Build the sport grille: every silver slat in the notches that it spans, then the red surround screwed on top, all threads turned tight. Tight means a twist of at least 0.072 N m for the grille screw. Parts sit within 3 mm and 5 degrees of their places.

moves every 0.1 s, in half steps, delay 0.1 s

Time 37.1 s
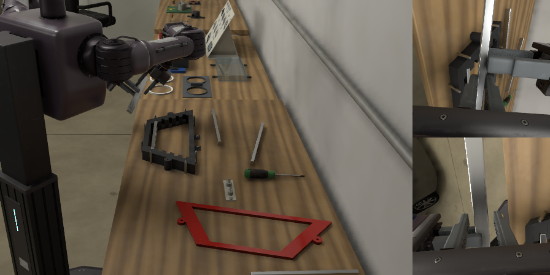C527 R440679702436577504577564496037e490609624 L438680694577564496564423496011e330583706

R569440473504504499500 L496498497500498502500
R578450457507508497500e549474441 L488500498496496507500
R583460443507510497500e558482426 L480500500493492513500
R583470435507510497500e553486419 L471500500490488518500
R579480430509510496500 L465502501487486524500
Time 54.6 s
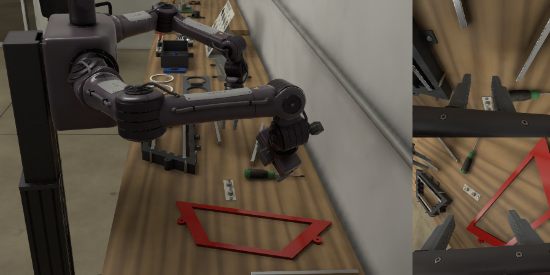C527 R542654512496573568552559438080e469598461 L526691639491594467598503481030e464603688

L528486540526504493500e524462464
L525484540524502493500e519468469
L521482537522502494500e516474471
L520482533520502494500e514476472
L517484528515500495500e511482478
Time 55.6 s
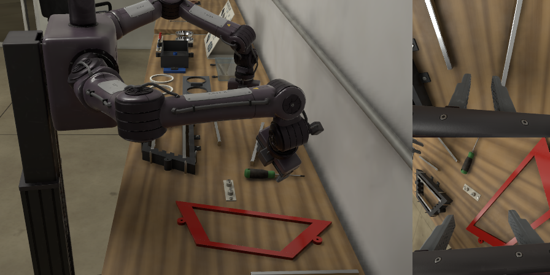C527 R542654512496573568552559438080e468598461 L537684655500600500598500478030e470589677

hold
L512510500
L529520500
L545530501
L557540501
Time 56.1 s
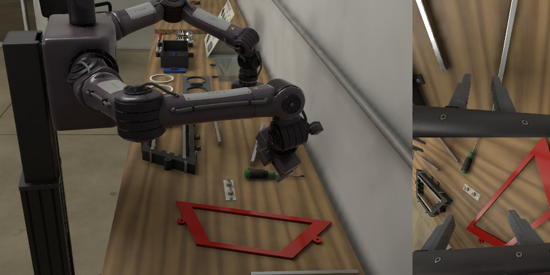C527 R542654512496573568552559438080e468598461 L542687655500600499598500478030e472591674

L555554501
L543562501
L522564502
L506558501
L498544502
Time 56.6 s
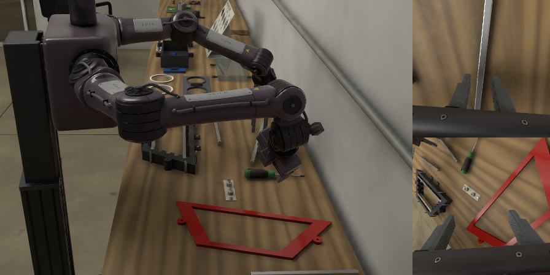C527 R542654512496573568552560438080e468598461 L554703654499600499598501478030e482605658

L495528503
L494512501
hold
hold
hold
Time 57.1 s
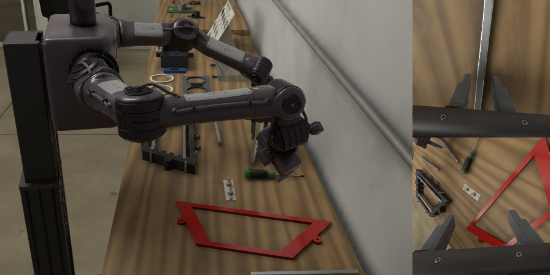C527 R542654512496573568552559438080e468598461 L554708654500600500598500478030e482611656

hold
hold
L491498502
hold
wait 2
L493508503
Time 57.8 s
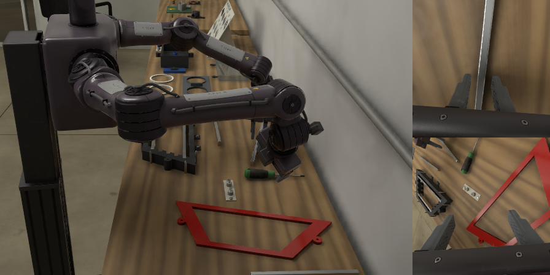C527 R542654512496573568552559438080e468598461 L554708655500600500598500478030e482610656

L494516501502502500500
L494516501
L496508501
L495504503
hold
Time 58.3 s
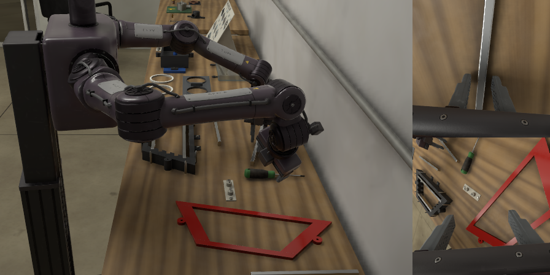C527 R542654512496573568552560438080e468598461 L554712655500600500597500477030e482613655

hold
L494498501500500500470
hold
hold
hold
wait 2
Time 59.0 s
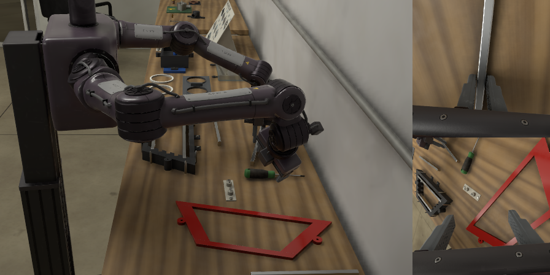C527 R542654512496573568552559438080e468598461 L554712655499600501597501477012e482613654

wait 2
L494496501
L494484501
L491466502
L481444502e494470531
L467432501498498500500e485456554
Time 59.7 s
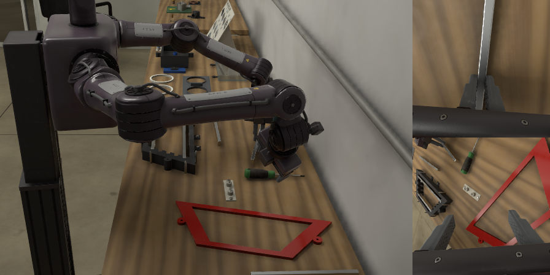C527 R542654512496573568552560438080e468598461 L554709655500600501597501477011e482610656

L444440505498496498500
L424456503501494496500
L410472502501492496500
L402482500500490498500
L396492501498490498500
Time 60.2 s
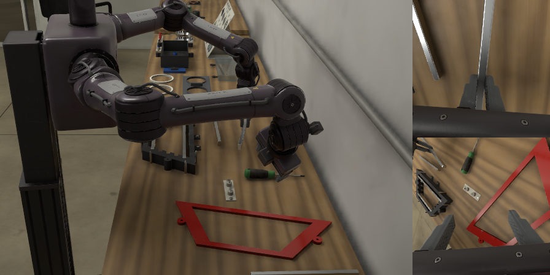C527 R542654512496573568552559438080e468598461 L538695655503600501598497482011e471598679

L396496501499492496500e436494565
L396498501501492496500e438496555
L396500501501490496500e439500547
L395500503499490496500
L395500503498490498500
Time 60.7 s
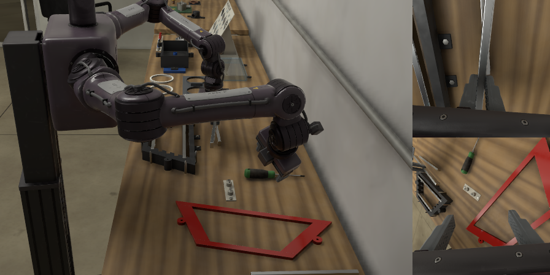C527 R542654512496573568552560438080e469598461 L510694656507600502599493492011e452597698

L397500504500492498500
L397502504501492496500
L408508502499492496500
L422516502498492498500
L451522502500494498500
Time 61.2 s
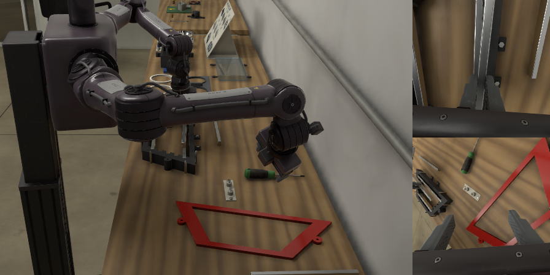C527 R542654512496573568552560438080e469598461 L483695657511599503599489500011e431601708

L483526503
L500520502
L500508500
hold
hold
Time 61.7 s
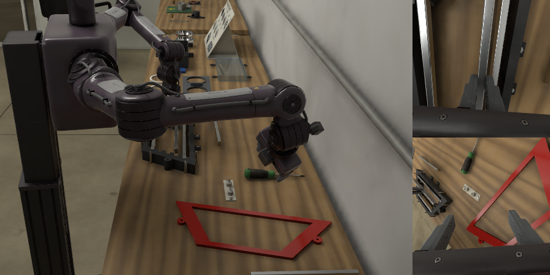C527 R543654512496573568552560438080e469598461 L477700657512599503599488503011e427604710

hold
hold
hold
L504500501
hold
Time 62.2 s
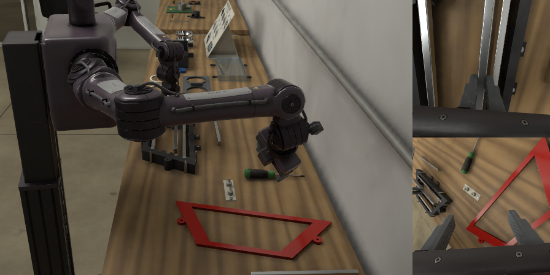C527 R542654512496573568552559438080e469598461 L477700657512599503599488503011e427604710

hold
hold
hold
L498504502
L498508502
L498508500
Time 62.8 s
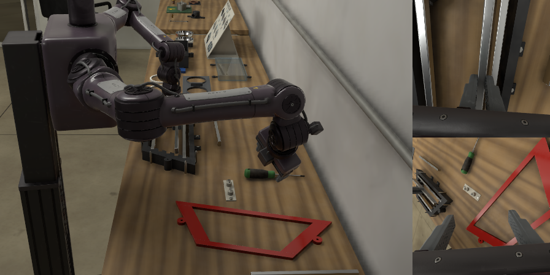C527 R542654512496573568552559438080e469598461 L478701657512599503599488503011e428604709

L498506498
L497504495
L497502493
L497504495500500500500
L498504500498500500500
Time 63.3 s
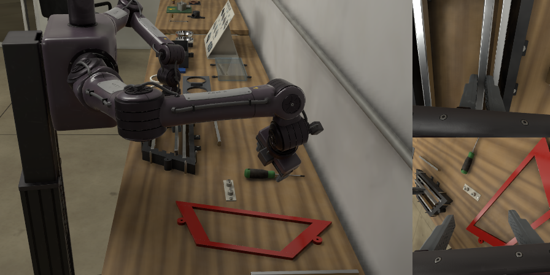C527 R542654512496573568552559438080e469598461 L478702656512599503599488503011e429605709

L496504501496500499500
L494506501
L491506502497500504500
L491506502497500505500
L498506502498500510500
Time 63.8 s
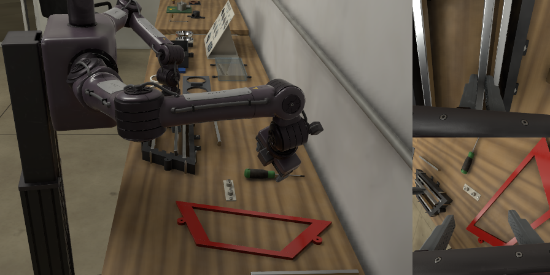C527 R542654512496573568552559438080e469598461 L477703656512599501599488503011e428605709

L498504502499500516500
L500504500499500514500
L500506500500500510500
L500508500
L498508502
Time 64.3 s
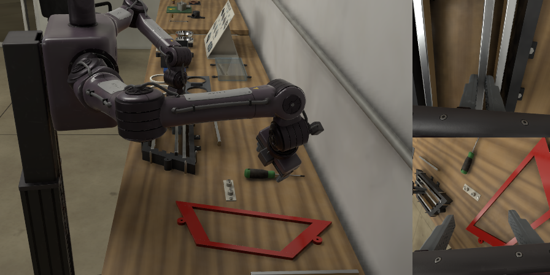C527 R542654512496573568552559438080e469598461 L478705656501600500600499503011e434605708

L498510502
L498510502
L498508502
L498506502
hold
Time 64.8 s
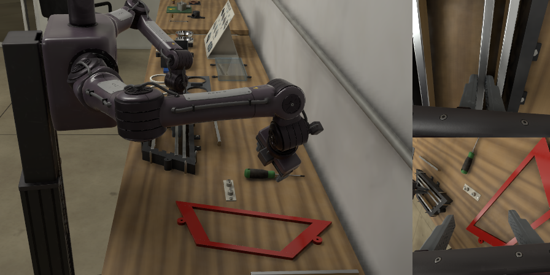C527 R542654512496573568552559438080e469598461 L478708656500600500600500503011e435606707

hold
L498498502500500500500
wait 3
L498500502500500500510
L498500502500500500504
hold
hold
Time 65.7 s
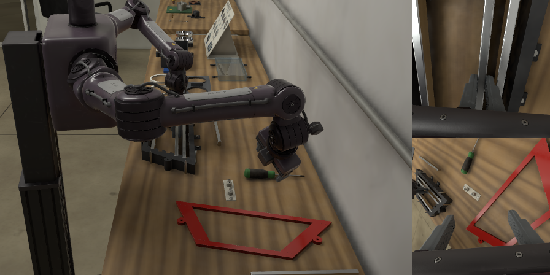C527 R542654512496573568552559438080e469598461 L478708656500600501600500503012e436606707

hold
L498486500
L498466500498500500515
L512452511
L529444528
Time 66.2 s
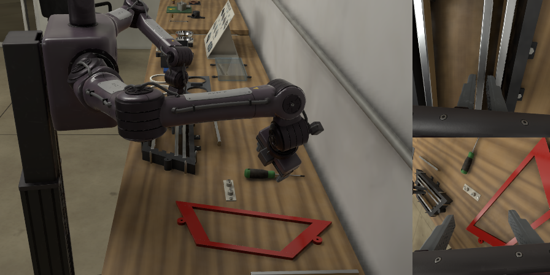C527 R542654512496573568552559438080e469598461 L478703656500600500600500503015e434605708

L548454544500498500500
L562472556
L569486561500498500500e522486492
L569492563
L567498563
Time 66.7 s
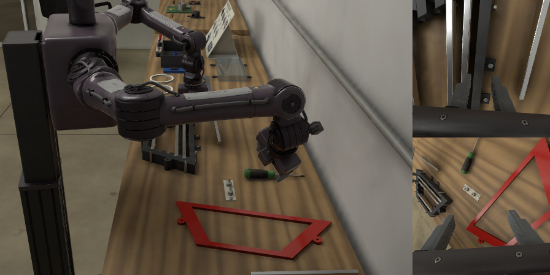C527 R542654512496573568552559438080e469598461 L494694670500600500600500505030e434601707

L567504561500498500500
L567512561
L564522558
L548538544502498498500
L527552526e534516482
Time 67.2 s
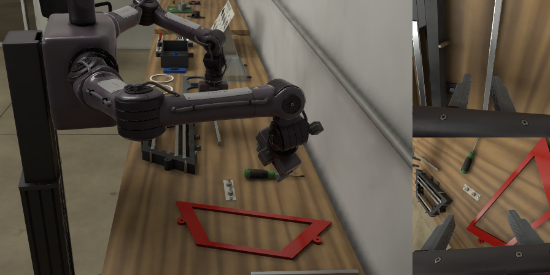C527 R542654512496574568552559438080e469598461 L513698686499600500600501506030e445601703

L508550512
L499536504
L498520502
hold
hold
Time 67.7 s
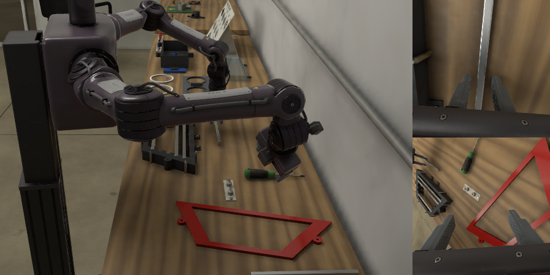C527 R542654512496573568552559438080e468598461 L515709688500600500600500507030e450605700

L498506500
L496514499
L496516501
L498512502
hold
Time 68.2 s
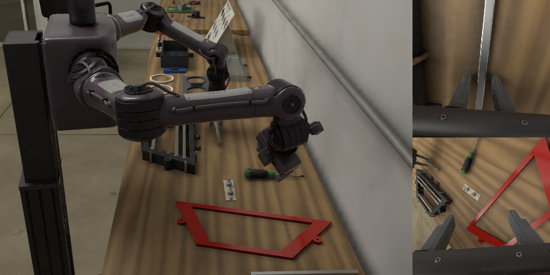C527 R542654512496573568552559438080e469598461 L515711688500600501600500507030e450607700

hold
L498498500498500500470
hold
L498498502500500500500
hold
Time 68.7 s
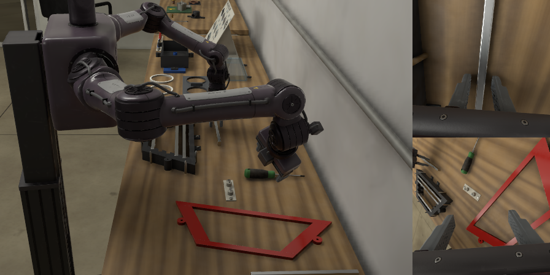C527 R542654512496573568552559438080e469598461 L515712688500600500600500507024e450607700

hold
hold
L496496499
L496484499
L496466499
L489446494
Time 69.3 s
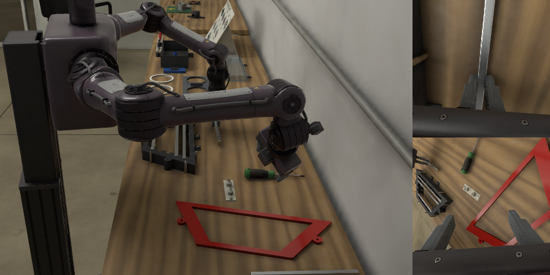C527 R542654512496574568552559438080e469598461 L515710688500600500600500507011e450606700

L475432485
L451438468500500498500
L430454453501502496500e446482524
L419472445501502494500e442488523
L416486442501502494500
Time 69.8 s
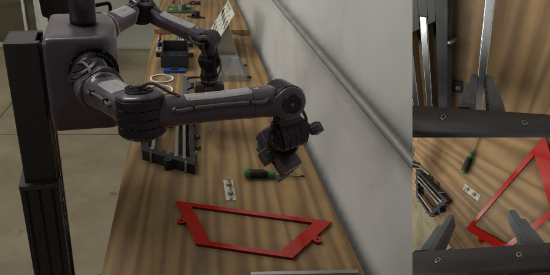C527 R542654512496573568552560438080e469598461 L505696682502600501600498506011e439601706

L416496442501502494500
L416498442501502494500
L414500442501502494500
L416504442501502494500
L427510448501502496500
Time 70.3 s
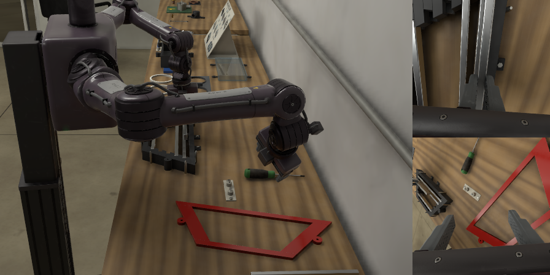C527 R542654512496573568552559438080e469598461 L482694666509600503600491504011e424603710

L443518458501502496500
L470524478
L491526494e507502497
L500516502e507496497
hold
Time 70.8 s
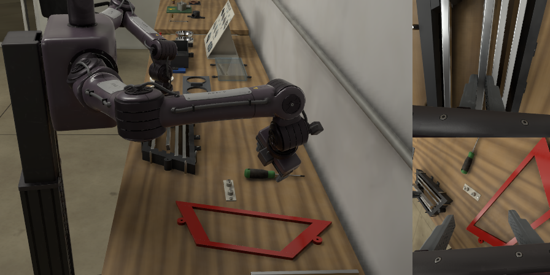C527 R542654512496573568552559438080e469598461 L471699657512599503599488503011e422605711

hold
hold
hold
hold
L498504502
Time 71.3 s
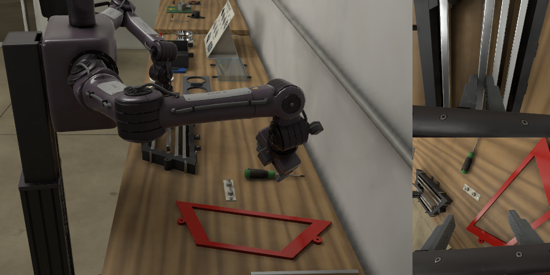C527 R542654512496573568552559438080e469599461 L471700657512599503599488503011e422605711

L498508502
L498508500
L498506498
L499504496
L499502496
